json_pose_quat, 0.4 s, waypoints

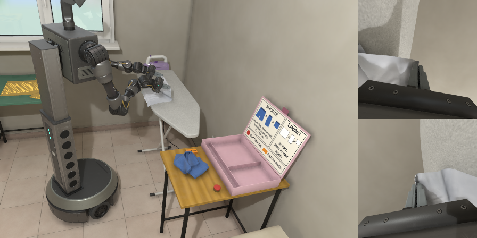R 635 -279 203, 90 -29 -33, -32 10 -94, 2. L 745 -76 200, 80 -49 -33, 28 -18 94, 2. Base. Camera -648 -1543 1049, 64 56 -53, 70 -71 9
{"right": {"position": [0.635, -0.279, 0.203], "rotation": [0.339, -0.481, 0.660, -0.467], "gripper": 0.002}, "left": {"position": [0.745, -0.076, 0.200], "rotation": [0.503, 0.714, 0.398, 0.282], "gripper": 0.002}, "base": [0.000, 0.000, 0.000]}

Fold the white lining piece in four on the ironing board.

{"right": {"position": [0.639, -0.282, 0.198], "rotation": [0.338, -0.482, 0.660, -0.466], "gripper": 0.000}, "left": {"position": [0.751, -0.079, 0.193], "rotation": [0.502, 0.714, 0.399, 0.281], "gripper": 0.000}, "base": [0.000, 0.000, -0.001]}
